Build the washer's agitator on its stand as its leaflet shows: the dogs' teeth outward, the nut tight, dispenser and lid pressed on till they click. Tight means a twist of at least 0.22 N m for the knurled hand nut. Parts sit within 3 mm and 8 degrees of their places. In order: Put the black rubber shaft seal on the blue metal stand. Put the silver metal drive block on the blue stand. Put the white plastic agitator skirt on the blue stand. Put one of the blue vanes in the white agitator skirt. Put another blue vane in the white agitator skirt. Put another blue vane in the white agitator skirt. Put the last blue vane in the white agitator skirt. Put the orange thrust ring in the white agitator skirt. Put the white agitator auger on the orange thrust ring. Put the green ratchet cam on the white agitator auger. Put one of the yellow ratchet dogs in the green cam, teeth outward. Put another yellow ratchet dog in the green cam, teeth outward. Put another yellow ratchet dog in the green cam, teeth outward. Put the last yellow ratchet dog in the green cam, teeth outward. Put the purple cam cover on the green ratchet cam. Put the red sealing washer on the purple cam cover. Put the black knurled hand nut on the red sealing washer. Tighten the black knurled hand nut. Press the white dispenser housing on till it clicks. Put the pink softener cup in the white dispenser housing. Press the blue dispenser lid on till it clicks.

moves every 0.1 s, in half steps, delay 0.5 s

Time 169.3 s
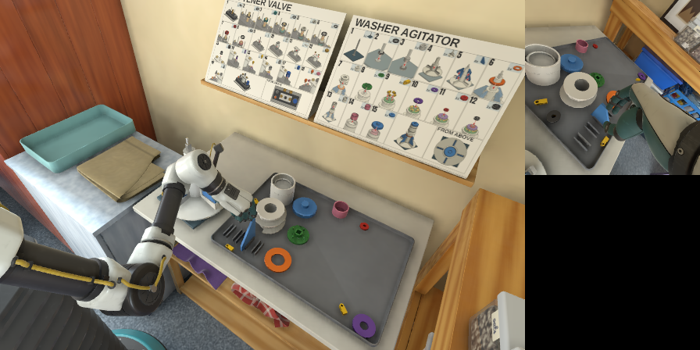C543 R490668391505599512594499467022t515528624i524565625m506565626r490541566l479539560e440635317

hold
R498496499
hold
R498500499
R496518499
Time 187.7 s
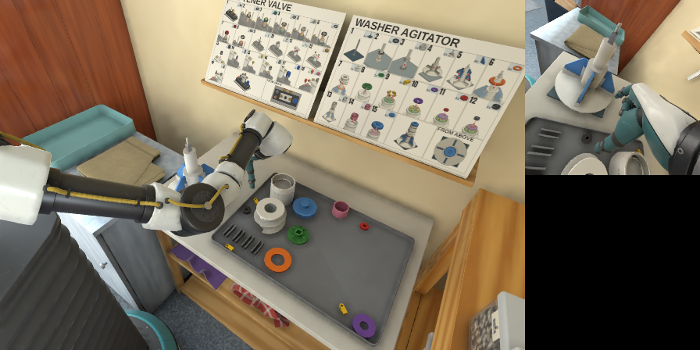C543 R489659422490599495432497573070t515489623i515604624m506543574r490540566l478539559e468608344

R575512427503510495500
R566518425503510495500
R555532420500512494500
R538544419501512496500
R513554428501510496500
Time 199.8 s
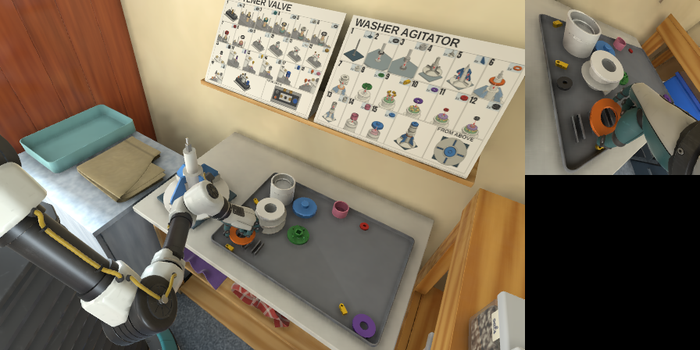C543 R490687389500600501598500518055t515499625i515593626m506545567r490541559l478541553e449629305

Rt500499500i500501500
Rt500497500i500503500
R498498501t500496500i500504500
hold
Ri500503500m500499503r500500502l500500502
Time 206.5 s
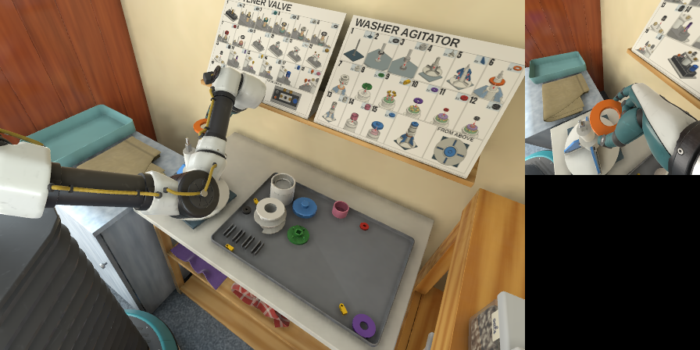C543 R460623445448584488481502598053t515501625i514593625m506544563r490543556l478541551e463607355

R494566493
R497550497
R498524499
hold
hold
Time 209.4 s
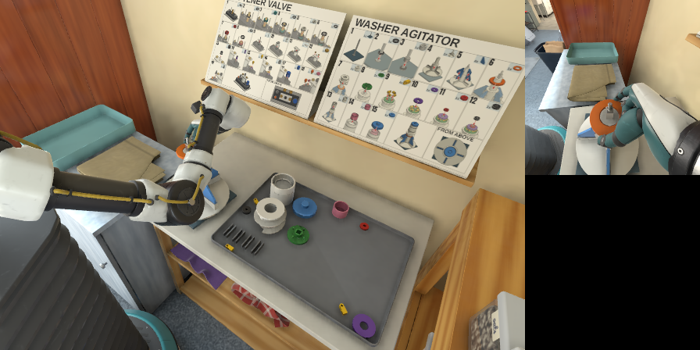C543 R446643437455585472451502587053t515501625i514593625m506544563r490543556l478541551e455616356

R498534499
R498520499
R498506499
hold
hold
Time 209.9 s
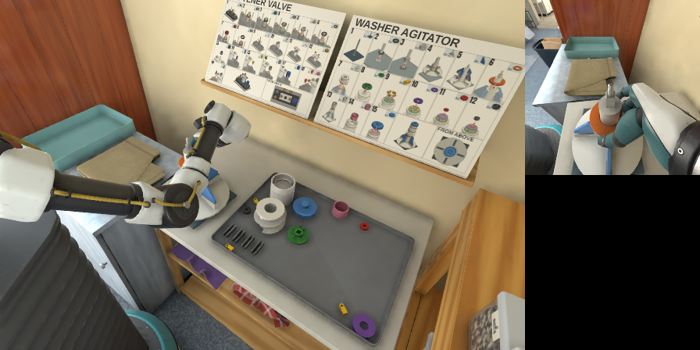C543 R446657436455585472451503587053t514501624i516593625m506544563r490543556l478542551e451619356

Rt501510501i500489501
Rt500503500i500496500
Rt500499500i500501500
Rt500497500i500503500
Rt500495500i500505500
Rt501492500i500508500m500499505r500499502l501498503
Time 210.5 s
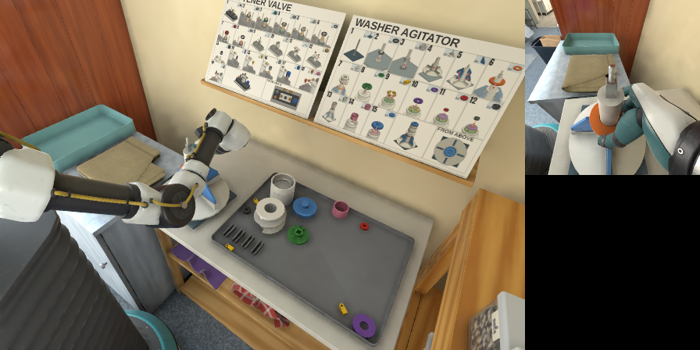C543 R446663437455585472451502587053t514501624i516593625m506544563r490543556l478542551e450620357

Rt501494500i500505500m500500506r500498506l500499503
Rm500500506r500499504l501498506
Ri499499500m500500506r500499503l500500504
R504484501t500501500m500499505r500500502l500499502
R512470507l500500502
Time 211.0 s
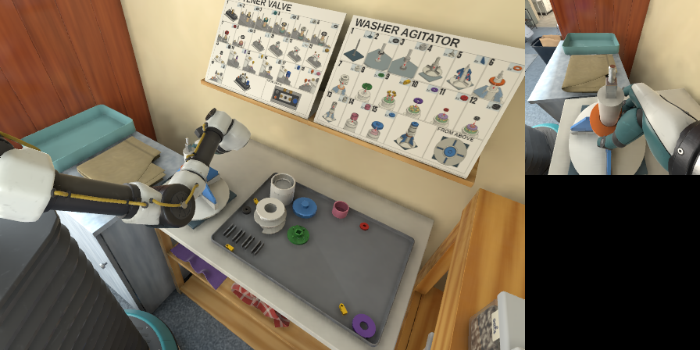C543 R446663437455585472451502587058t514498624i516597625m506544563r490543556l478542551e450620357

R522450513m500500502r500500502
R527440515r500500502
R520456511r500500502l501500501
Rr500500502
Rl500500501
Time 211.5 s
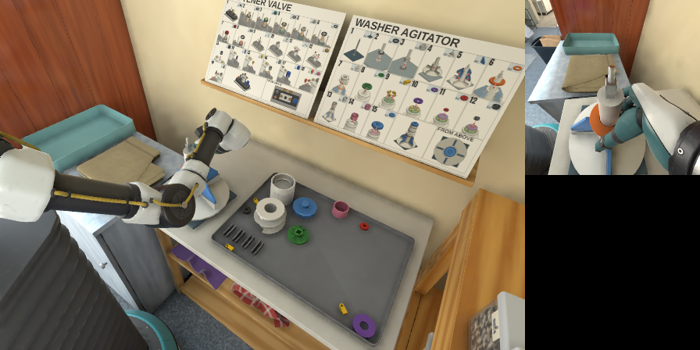C543 R447662437455585472451502587066t515492624i515601625m506543572r490541562l478540556e450620357

Rl500499501
Rr500499501
hold
Ri501500500m500500501
Rt500499500i503501500m499501512
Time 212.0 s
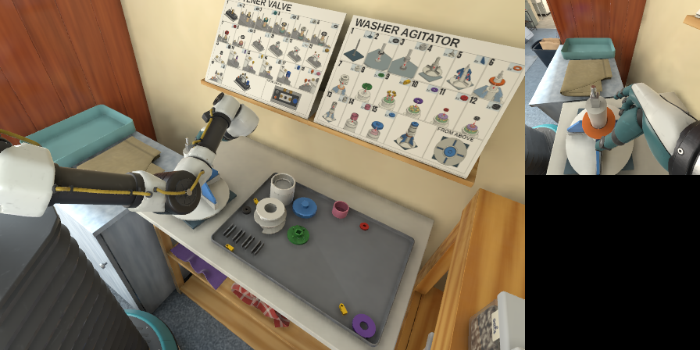C543 R452652440455585472451502587065t515492624i515601625m506543574r490541565l479540558e453615362

Rt500497500i506503500m499509532
Rt500496499i507504500m499537547
Rt500497499i506503500m501560538
Rm501547519
Rm501529502
Rm501511499
hold
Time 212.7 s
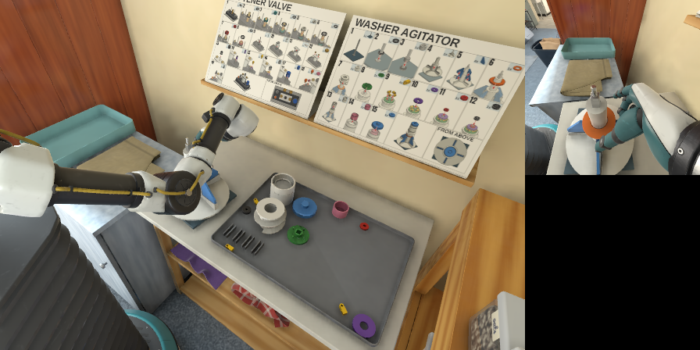C543 R452652440455585472451502587070t515490624i519604625m505546597r490540566l478539559e452615362

hold
Rm500501500
hold
hold
hold
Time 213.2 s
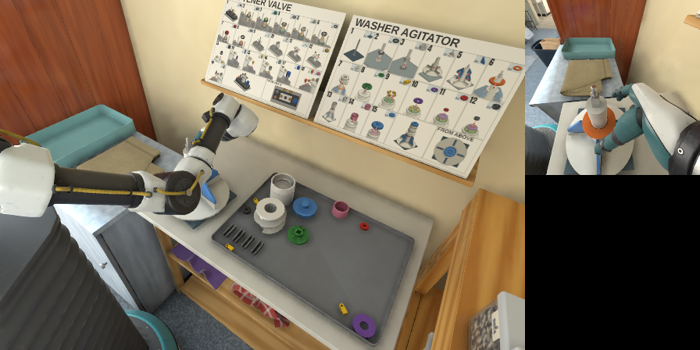C543 R452652440455585472451502587096t515488623i524606624m506604625r490540566l478539559e452615362

R518500489503500497500
R539504477506500492500
R559508467509502487500
R572512459512502482500
R581514455511504480500
R578516453511504480500
R578518453511502480500
R575522454512502482500
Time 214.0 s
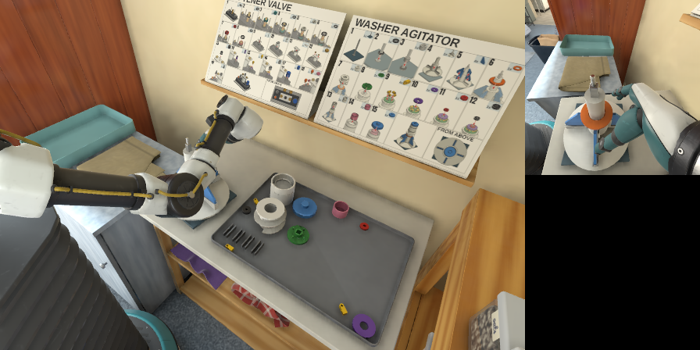C543 R458654437458587475451502587096t515488623i524606624m507606625r490540566l478539559e455614359

R576524454512502482500
R575526454511502480500
R575526456511504480500
R575528456509504481500
R569528458509502481500
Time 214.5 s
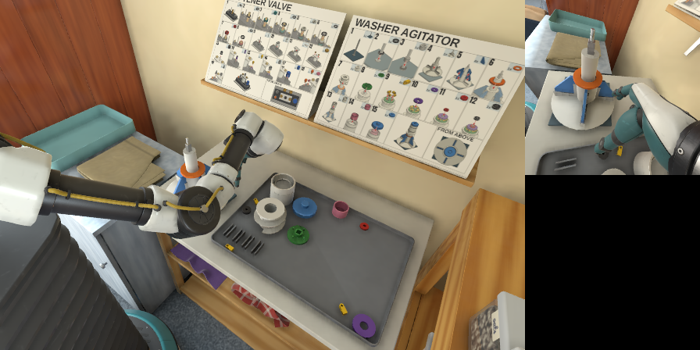C543 R480659426474595485454501589096t515488623i524606624m507606625r490540566l478539559e465611345

R560528463510502483500
R548522470506502486500
R535516478506502490500
R518506489
hold
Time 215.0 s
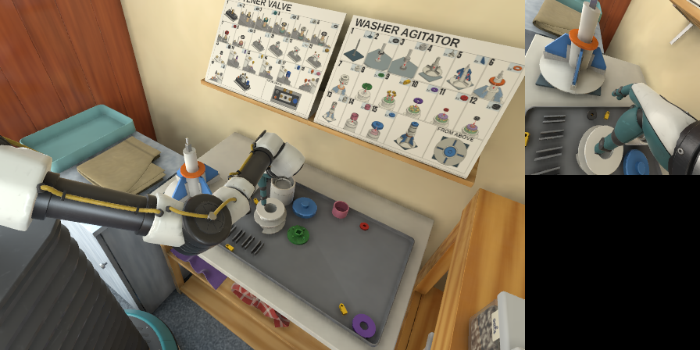C543 R502668415491599495456500590096t515488623i524606624m507606625r490540566l478539559e472606334

R496496499
hold
hold
hold
hold
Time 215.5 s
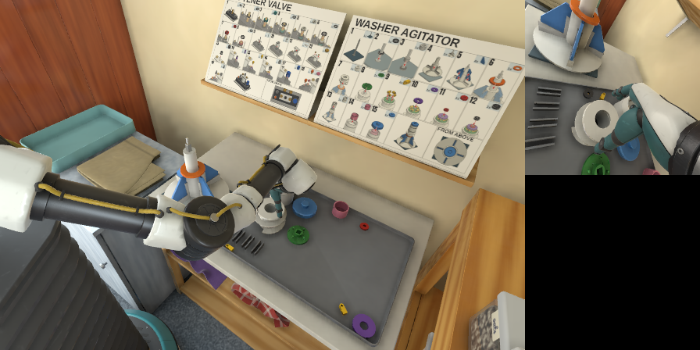C543 R513673409499600501457499591096t515488623i524606624m507606625r490540566l478539559e474604331

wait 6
R496514499499500498500
R496530499
R496530499
R498518499
R497510497
R497506497
R496500499
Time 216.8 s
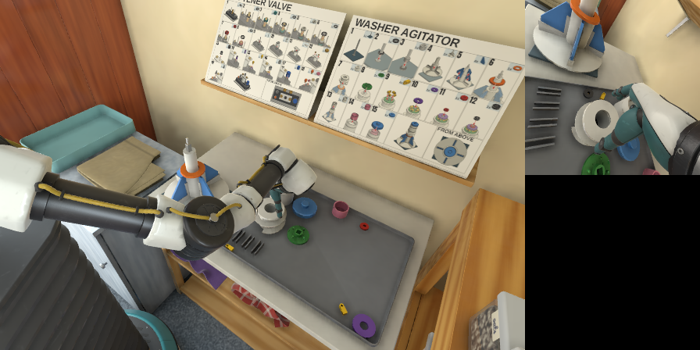C543 R513673409500600501457499590096t515488623i524606624m507606625r490540566l478539559e473604331

hold
hold
Rt500509501i500493501m500495500
Ri500492501
Rt500508501i500493501m500495500
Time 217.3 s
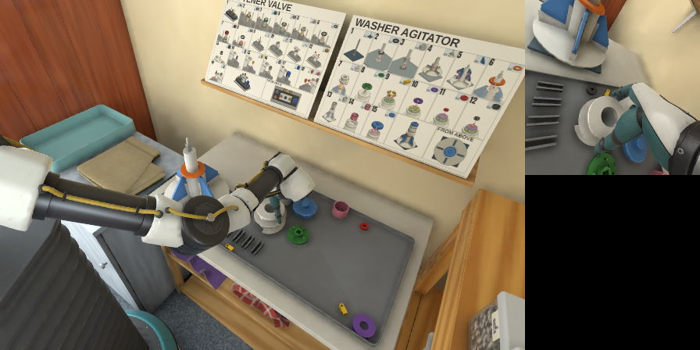C543 R512680409500600500457500590096t515488623i524606624m507606625r490540566l478539559e471607335

Rt500500501i500499500m500495500
Rm500495500
Rm500499500
Rt501521502i499491502m500493501r500500499l500500499
Rt501540500i499481502m500484500r500500497l501500498
Rt502553494i498473501m499475498l501501497
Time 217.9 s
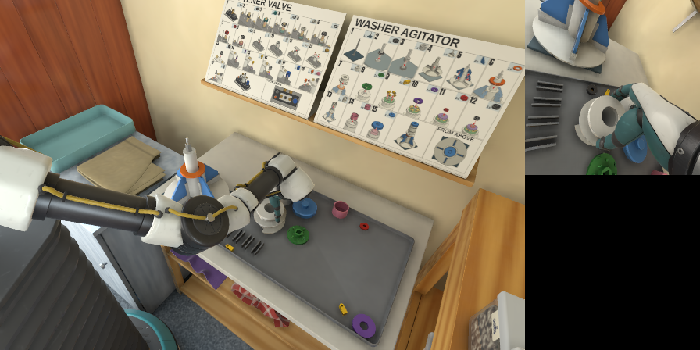C543 R512680409500600500457500590091t515495624i524599625m507601625r490540566l478539559e471608335

R498490499t502550494r500500497
R496482499i498472501m500474498r500500497l501501497
R496470499r500500497
R496462499r500500497l500500498
R497454497m500475498r500500497l500500498
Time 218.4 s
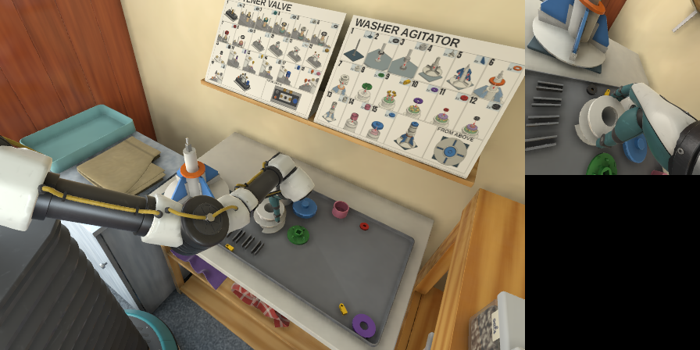C543 R512680409500600500457500590087t515497625i524599625m506599625r490540565l478539558e471608335

R497456497
R498470499r500501498l500501498
hold
hold
Rt504549495r499501499l500501499
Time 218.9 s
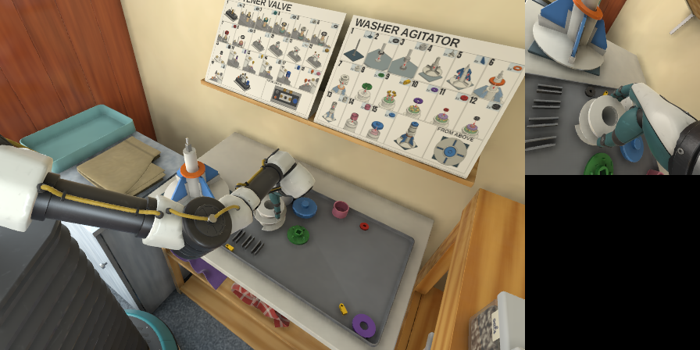C543 R512676409500600500457500590086t514498625i524598626m506599625r490540560l479540554e473605332

R496492501
R486476510
R477456523r500501499
R466436536499498498500
R457422545
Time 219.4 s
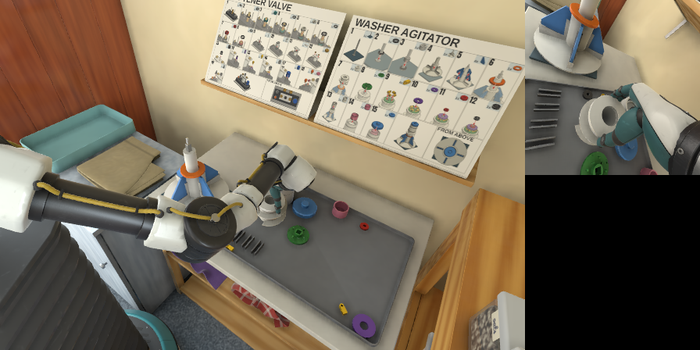C543 R512670409500600500457500590086t514498625i524598626m506599625r490541558l479541552e475602329

R451416549500498500500
R449414547
R450416543500498500500
R449414541
R447414540501498502500
